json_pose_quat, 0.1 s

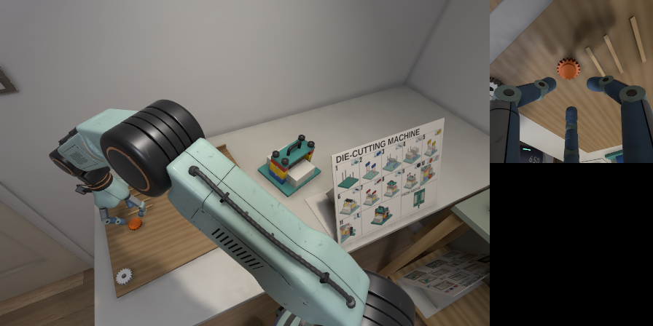R 545 194 77, -10 -10 -99, 25 -97 8, 48, tips 0 -32 146, 28 16 146, -28 16 146. Base. Head -39 48. Camera 34 161 721, 52 -42 -74, -63 -78 0
{"arm": {"position": [0.545, 0.194, 0.077], "rotation": [0.046, 0.990, 0.122, -0.056], "gripper": 0.048, "thumb": [0.000, -0.032, 0.146], "index": [0.028, 0.016, 0.146], "middle": [-0.028, 0.016, 0.146]}, "base": [0.000, 0.000, 0.000], "head": [-0.680, 0.838]}

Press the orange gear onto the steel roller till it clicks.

{"arm": {"position": [0.548, 0.204, 0.076], "rotation": [0.044, 0.988, 0.135, -0.053]}, "head": [-0.678, 0.838]}
